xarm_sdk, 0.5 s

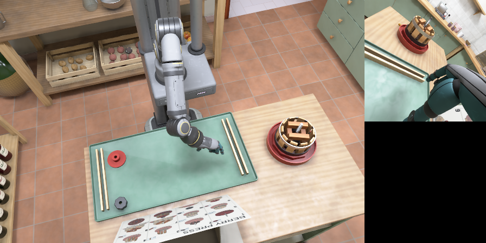R 495 60 126, -2 3 -100, 41 91 2, 55, tips 12 -7 104, 12 86 105, 5 36 62. Base. Camera 940 -107 1128, -51 8 -85, 24 97 -5
arm.set_servo_cartesian([494.7, 59.8, 126.3, 178.8, -1.8, 155.7])
arm.set_gripper_position(585)
arm.move_thumb(12.5, -7.0, 104.3)
arm.move_index(12.2, 85.7, 104.6)
arm.move_middle(5.3, 36.4, 62.3)
base.move(0.0, 0.0, 0.0)

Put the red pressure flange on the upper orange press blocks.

arm.set_servo_cartesian([462.4, -76.6, 109.0, 179.4, -1.2, 154.4])
arm.set_gripper_position(586)
arm.move_thumb(12.6, -7.1, 104.4)
arm.move_index(12.3, 86.1, 104.8)
arm.move_middle(5.4, 36.6, 61.6)
base.move(0.0, -0.1, 0.0)
